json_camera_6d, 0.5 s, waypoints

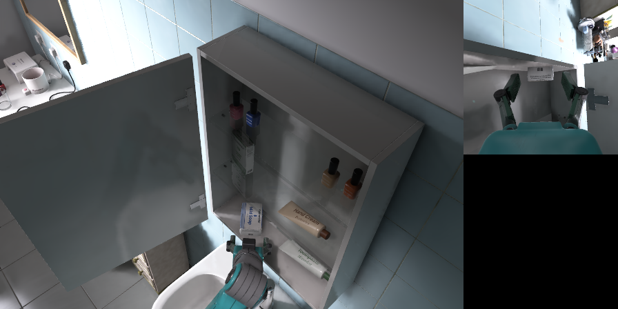R 47 234 1090, 7 -18 98, -100 -6 6, 76. Camera 2203, -1 -68 -73
{"arm": {"position": [0.047, 0.234, 1.090], "rotation": [-0.045, 0.982, 0.185, -0.996, -0.058, 0.065], "gripper": 0.076}}

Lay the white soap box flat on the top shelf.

{"arm": {"position": [0.056, 0.190, 1.147], "rotation": [-0.046, 0.986, 0.161, -0.995, -0.059, 0.078], "gripper": 0.076}}
